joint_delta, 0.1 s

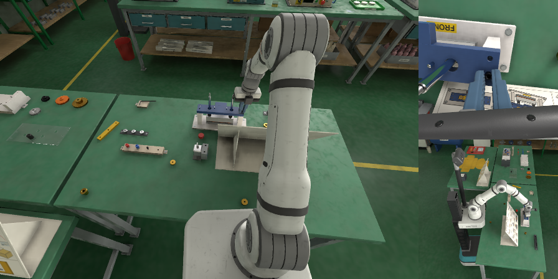R joints 5 41 94 7 44 168, 642 -37 131, 3 8 -100, 3 -100 -8, 9. Torso joints 591. Base. Head -2 53. Camera -2 147 764, 60 -2 -80, -4 -100 0

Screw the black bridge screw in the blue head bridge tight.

R499501499500500501519 B500500500 E501500
